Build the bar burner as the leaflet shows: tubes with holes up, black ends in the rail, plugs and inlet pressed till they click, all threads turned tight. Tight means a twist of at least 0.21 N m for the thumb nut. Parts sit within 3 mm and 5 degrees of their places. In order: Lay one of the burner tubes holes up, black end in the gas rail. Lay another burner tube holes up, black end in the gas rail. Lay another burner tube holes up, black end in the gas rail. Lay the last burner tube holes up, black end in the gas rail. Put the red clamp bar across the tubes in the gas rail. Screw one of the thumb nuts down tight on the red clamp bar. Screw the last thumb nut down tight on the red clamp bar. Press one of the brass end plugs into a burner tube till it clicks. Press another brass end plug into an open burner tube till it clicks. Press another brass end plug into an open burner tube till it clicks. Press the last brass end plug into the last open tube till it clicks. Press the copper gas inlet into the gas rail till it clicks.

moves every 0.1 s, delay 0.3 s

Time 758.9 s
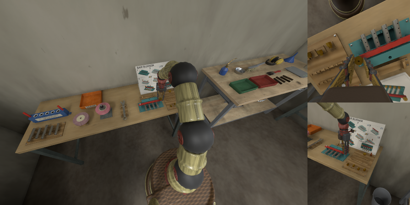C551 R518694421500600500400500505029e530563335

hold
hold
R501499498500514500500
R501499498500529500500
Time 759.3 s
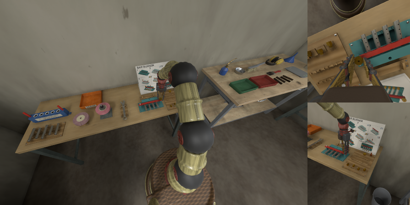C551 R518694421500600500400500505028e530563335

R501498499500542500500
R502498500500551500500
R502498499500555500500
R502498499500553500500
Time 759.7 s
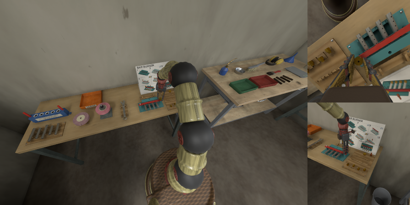C551 R518694421500600500409500541028e530563335

R502498499500541500500
R502498499500527500500
R502498499500521500500
R501498499500520500500
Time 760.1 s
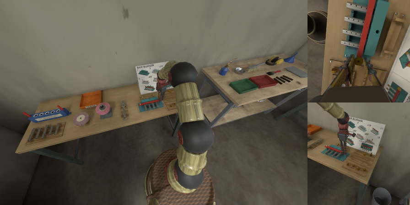C551 R518694421500600500459500591028e530563335

R501498499500519500500
R501498499500521500500
R501498499500534500500
R501498499500548500500
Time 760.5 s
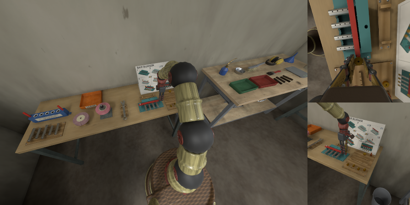C551 R518694421500600500487500599028e530563335

R501498498501555500500
R501498498501555500500
R501498499500555501500
R501498499500555501500
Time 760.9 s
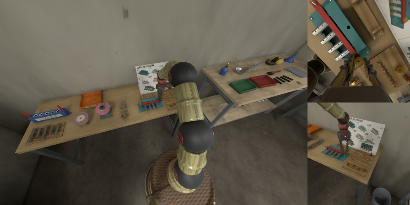C551 R518694421500600500549500587028e530563335

R501498499500555500500
R500498499500555500500
R500498499500555500500
R500498499500555501500
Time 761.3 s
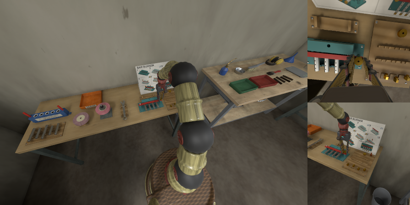C551 R518694421500600500597500523028e530563335

R500498499501555501500
R500498499501555500500
R500498499500556500500
R500498500500556501500
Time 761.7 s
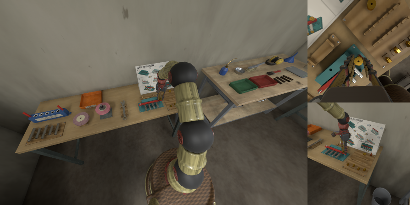C551 R518694421500600500583500444028e530563335

R500498500501555500500
R500498500501555500500
R501498500501555500500
R501498500501555500500
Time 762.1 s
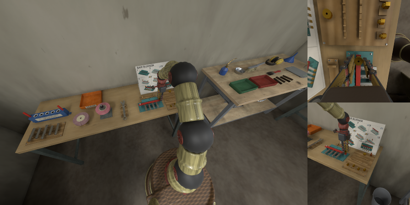C551 R518694421500600499515499401028e530563336

R501498500501555500500
R501498500501553500510
R501498500501545500507
R501498500501535500500
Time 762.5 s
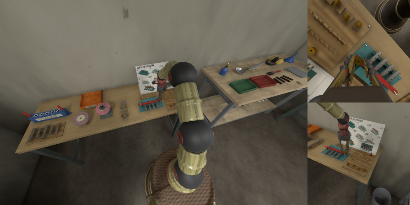C551 R518694421500600499437500422028e530563336

R501498500501520500500
R501498499500504500500
R501498498500487500500
R500498499500473500500
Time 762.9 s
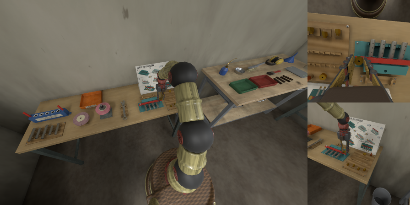C551 R518694421500600500407500464037e530563335

R500498499500460500500
R500499499500450499500
R500499499500446499500
R500499498500445500500
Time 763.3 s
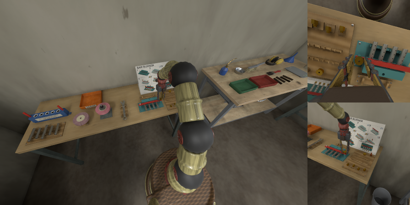C551 R518694421500600500426500433035e530563335

R500498498500445500500
R501498499500445500500
R500498499500445500500
R500498499500445500500
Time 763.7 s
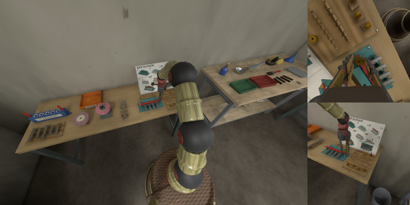C551 R518694421500600500498500400035e530563335

R500498499500445500500
R501498499500445500500
R501499499500445500500
R500499499500445500500
